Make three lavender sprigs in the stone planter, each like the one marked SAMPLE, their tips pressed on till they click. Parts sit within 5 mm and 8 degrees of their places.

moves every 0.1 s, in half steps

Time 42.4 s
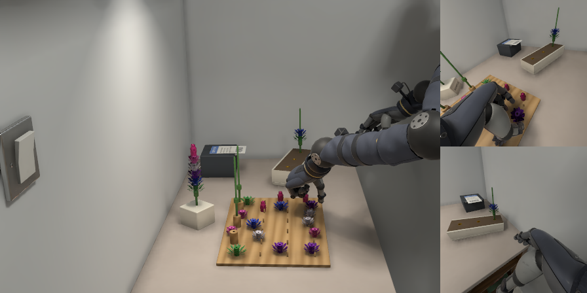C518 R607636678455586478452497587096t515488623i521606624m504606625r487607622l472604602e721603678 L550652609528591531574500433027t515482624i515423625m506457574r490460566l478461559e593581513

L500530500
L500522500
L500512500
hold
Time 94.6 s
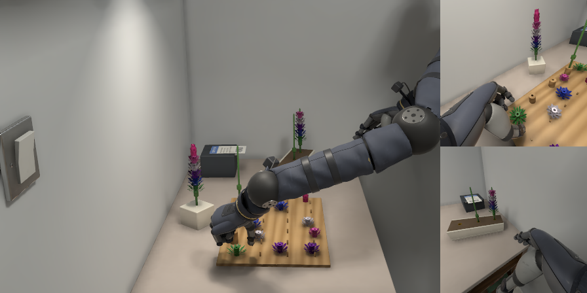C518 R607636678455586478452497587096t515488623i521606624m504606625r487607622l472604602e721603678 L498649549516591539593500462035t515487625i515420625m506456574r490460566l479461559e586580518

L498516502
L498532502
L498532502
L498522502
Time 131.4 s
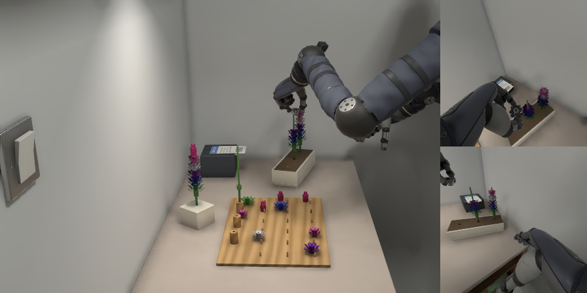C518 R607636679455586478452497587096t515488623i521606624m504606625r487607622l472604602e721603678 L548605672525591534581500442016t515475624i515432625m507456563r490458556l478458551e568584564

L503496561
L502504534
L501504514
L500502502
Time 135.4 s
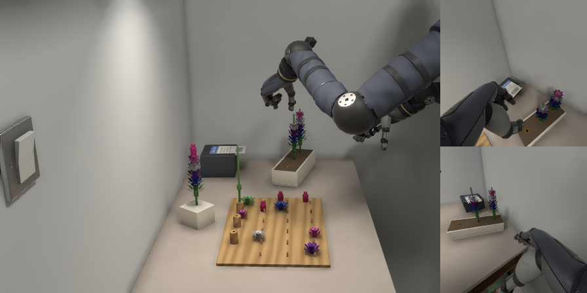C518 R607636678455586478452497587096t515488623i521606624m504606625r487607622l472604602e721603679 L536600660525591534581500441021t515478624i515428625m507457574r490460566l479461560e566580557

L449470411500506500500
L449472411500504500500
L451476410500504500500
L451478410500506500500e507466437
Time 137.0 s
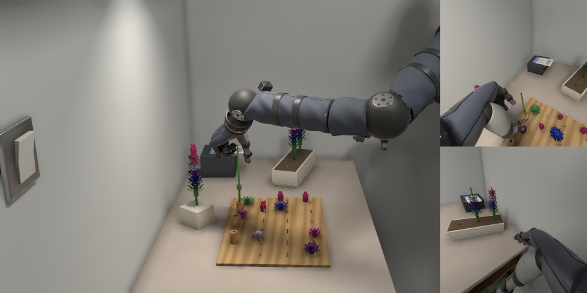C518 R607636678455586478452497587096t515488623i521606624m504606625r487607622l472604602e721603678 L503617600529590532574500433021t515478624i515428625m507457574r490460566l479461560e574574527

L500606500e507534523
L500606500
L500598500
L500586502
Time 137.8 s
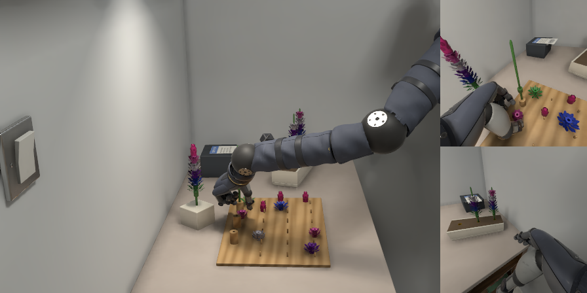C518 R607636678455586478452497587096t515488623i521606624m504606625r487607622l472604602e721603678 L503649600528591532574500433021t515478624i515428625m507457574r490460566l479461560e576586538

hold
hold
L498516500
L498530498
L500530500
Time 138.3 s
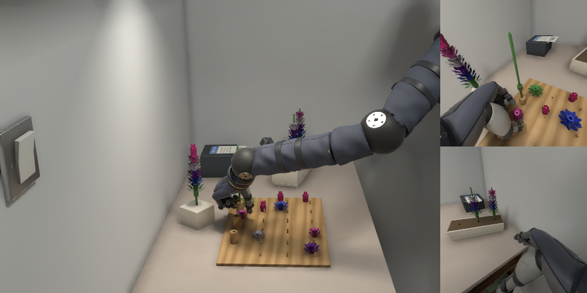C518 R607636678455586478452497587096t515488623i521606624m504606625r487607622l472604602e721603678 L503653600528591532574500433021t515478624i515428625m507457574r490460566l479461560e576587540

L500522500
hold
L500502500
hold
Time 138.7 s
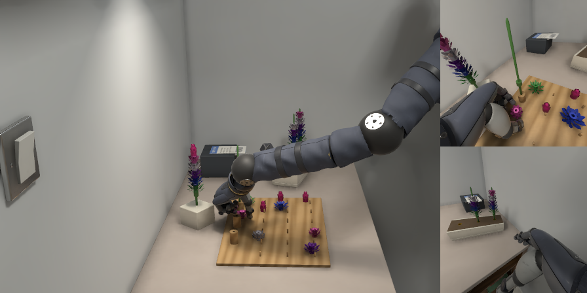C518 R607636678455586478452497587096t515488623i521606624m504606625r487607622l472604602e721603678 L503656600528591532574500433021t515478624i515428625m507457574r490460566l479461560e576588542

Lt500495500i500505500
hold
Lt499495500i500506500
Lt499496500i500506500
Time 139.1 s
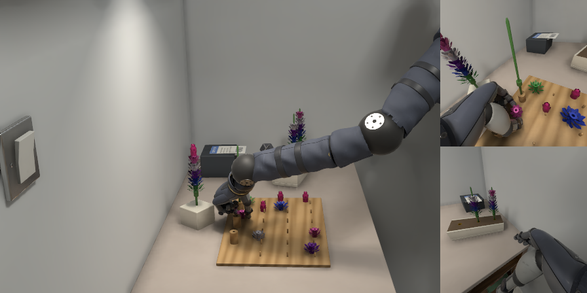C518 R607636678455586478452497587096t515488623i521606624m504606625r487607622l472604602e721603678 L503656600528591532574500433014t515474625i515433626m507457574r490460566l479461560e576588542

Lt500495500i500506500
Lt501496499i501504499
Lt501492498i501508498m500500498r500500498l500499498
Lt501488496i502511496m500500497r500500497l501500497
Lt501489497m500500497r500500497l501500497
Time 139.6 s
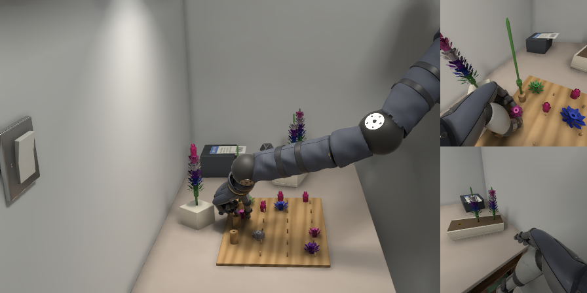C518 R607636678455586478452497587096t515488623i521606624m504606625r487607622l472604602e721603678 L503656600528591532574500433012t515472624i515434626m507456572r490460564l479461558e576588541

Lt501487497i502513497m500500497r500500497l501499497
Lm500500497r500500497l501500498
Lm500500497r500500497l500500498
Lm500500497r500500497l500500498
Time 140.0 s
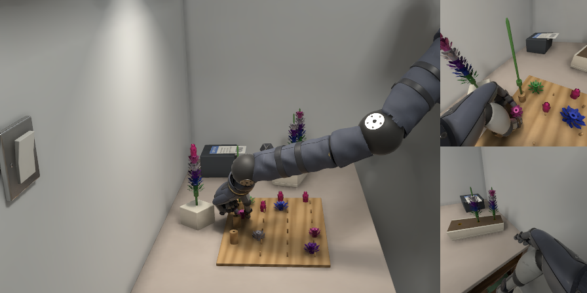C518 R607636678455586478452497587096t515488623i521606624m504606625r487607622l472604602e721603678 L503656600528591532574500433012t515472624i515434626m507456569r490460560l479461555e576588541

L500486500
L500462500m500500497r500499498l500499498
L500434500
L500410500m500500497r500499498l500499498e494466454
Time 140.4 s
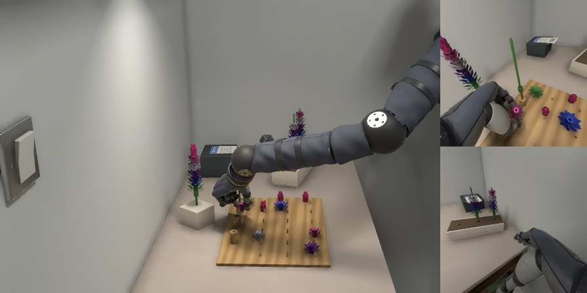C518 R607636678455586478452497587096t515488623i521606624m504606625r487607622l472604602e721603678 L503648600528591532574500433012t515472624i515434626m507456565r490459558l479460552e576585537

L500396500
L500394500
L500392502m500499499r499498499l500499500
L500392500
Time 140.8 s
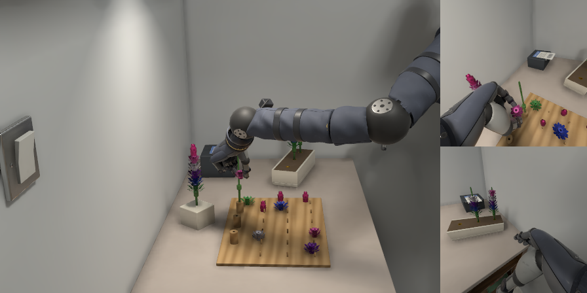C518 R607636678455586478452497587096t515488623i521606624m504606625r487607622l472604602e721603678 L503625600528591531574500433012t515472624i515434626m507456563r490458556l478459551e575577528

L503394503
L507396513
L515404530
L526416552
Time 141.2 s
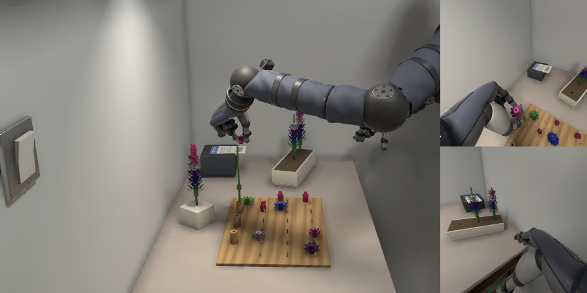C518 R607636678455586478452497587096t515488623i521606624m504606625r487607622l472604602e721603678 L505602603528591532574500433012t515472624i515434626m507455563r490457556l478458551e572570525

L538440571500498498500e484482510
L547466584500496498500
L551486591500494500500
L552500595
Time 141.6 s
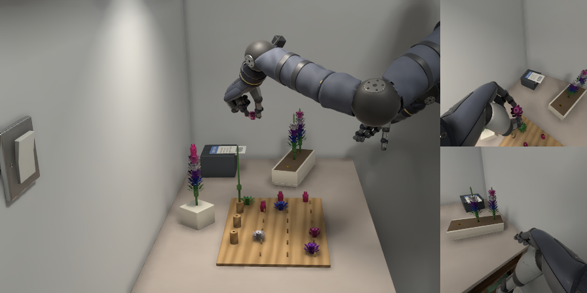C518 R607636678455586478452497587096t515488623i521606624m504606625r487607622l472604602e721603678 L514593620527591532576500435012t515472624i515434626m507455563r490457556l478458551e569568529

L551506593502496500500
L551510593502494500500
L551512593
L551512593500496500500
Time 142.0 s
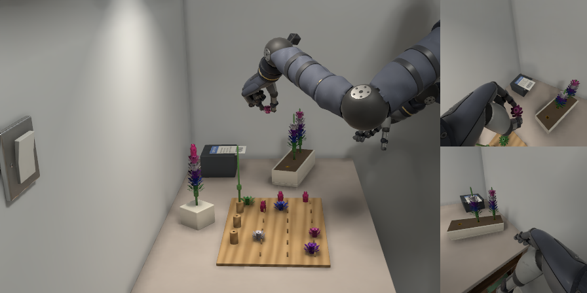C518 R607636678455586478452497587096t515488623i521606624m504606625r487607622l472604602e721603678 L526595641526590533578500438012t515472624i515434626m507455563r490457556l478458551e566573540

L551514593500496500500
L551518593500496500500
L553520591500494502500t502488497
L553522591
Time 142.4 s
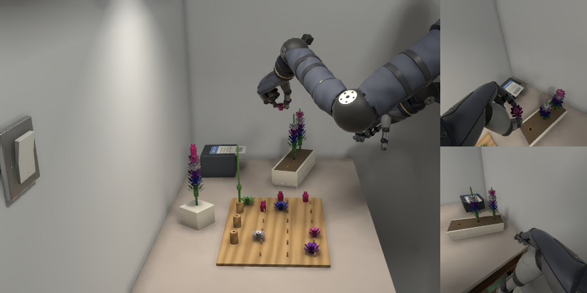C518 R607636678455586478452497587096t515488623i521606624m504606625r487607622l472604602e721603678 L537599661525591534581500441012t515472624i515434626m507455563r490457556l478458551e565579555

L550522587500496500500
L544520580500496500500e505512571
L534518562500496500500
L521516538
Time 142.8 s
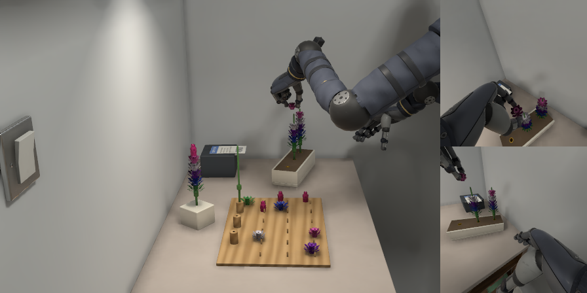C518 R607636679455586478452497587096t515488623i521606624m504606625r487607622l472604602e721603678 L547603679524591535582500443012t516472624i515435626m507455563r490457556l478458551e567582570

L512514516
hold
L500500500
hold
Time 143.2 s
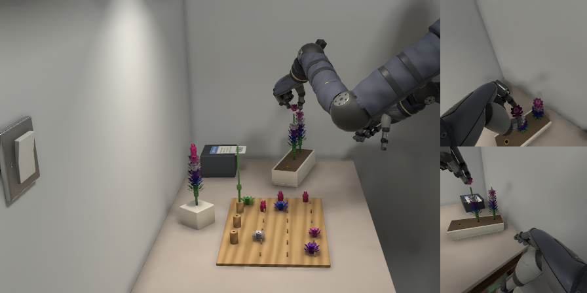C518 R607636678455586478452497587096t515488623i521606624m504606625r487607622l472604602e721603678 L548605681524591535582500443012t516472624i515435626m507455563r490457556l478458551e567583572

hold
L498504500
L496510499
L498516498
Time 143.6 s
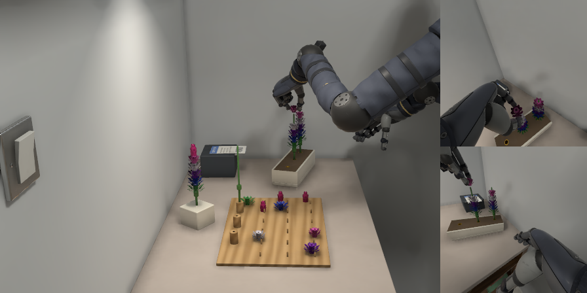C518 R607636678455586478452497587096t515488623i521606624m504606625r487607622l472604602e721603678 L548606681524591535582500443012t516472624i515435626m507455563r490457556l478458551e568584572

L500520500
L500524500
L502526500
L502528500
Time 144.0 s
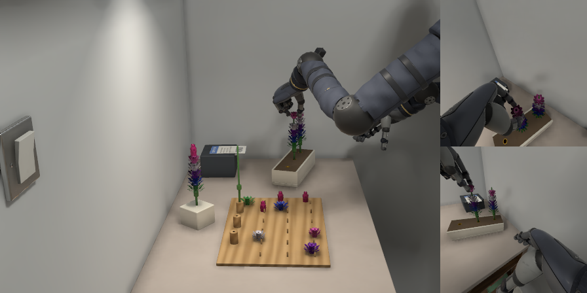C518 R607636679455586478452497587096t515488623i521606624m504606625r487607622l472604602e721603678 L548612681524591535582500443012t516472624i515435626m507455563r490457556l478458551e569586572

L500528500t501491498i501510497
L500518502t500497499i500503499
Lt500501500i500499500
Lt500502500i500498500
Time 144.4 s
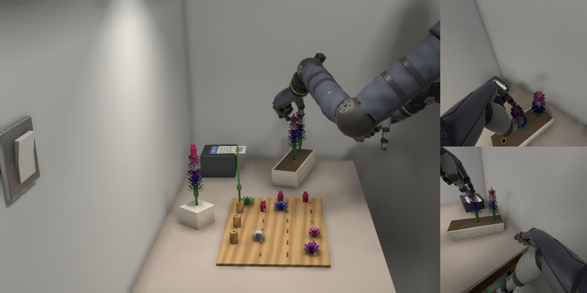C518 R607636678455586478452497587096t515488623i521606624m504606625r487607622l472604602e721603678 L548615681524591535582500443014t516473624i515433626m507455563r490457556l478458551e570587572

Lt500503500i500497500
Lt500504500i500496500
Lt500503500i500496500m500500502r500501501l500501501
Lt500501500i500498500m500501506r500503503l500500503
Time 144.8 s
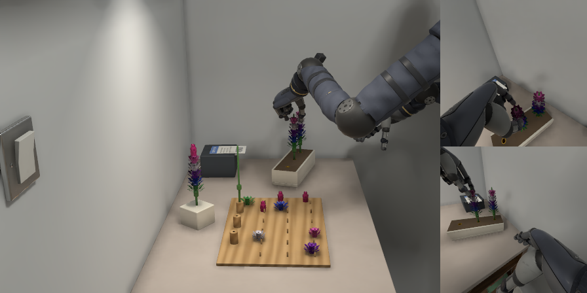C518 R607636678455586478452497587096t515488623i521606624m504606625r487607622l472604602e721603678 L548615681524591535582500443020t515477624i515429626m507455564r490458557l478459552e570587572

Lr500502506l500501504
Li500501500m499500506r500501504l501502506
Lm499500506r500500503l501502503
Lm500500502r500500502l500500502
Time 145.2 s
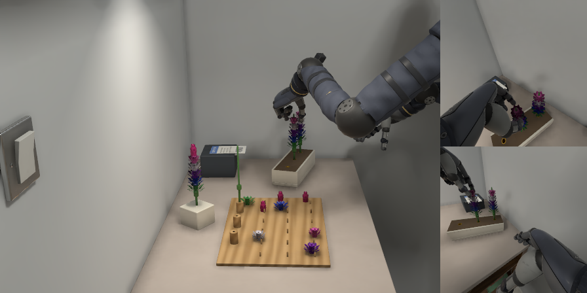C518 R607636678455586478452497587096t515488623i521606624m504606625r487607622l472604602e721603678 L548615681524591535582500443020t515477624i515429626m506457572r490460562l478460557e570587572

Lm500500502r500500502l500500502
L500496498m500500502r500500502
L500474498r500500502
L494452491r500500502
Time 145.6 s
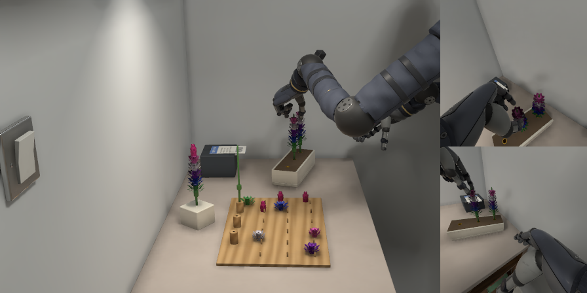C518 R607636678455586478452497587096t515488623i521606624m504606625r487607622l472604602e721603678 L548613681524591535582500443020t515477624i515429626m506457574r490460564l478460559e570586572

L477448462500498500500l501501501
L458454431500496500500t500496500i500505500e479474441
L448462413500496500500t500496499i501506499l501500500
L443466408500496500500t500497500i500504500
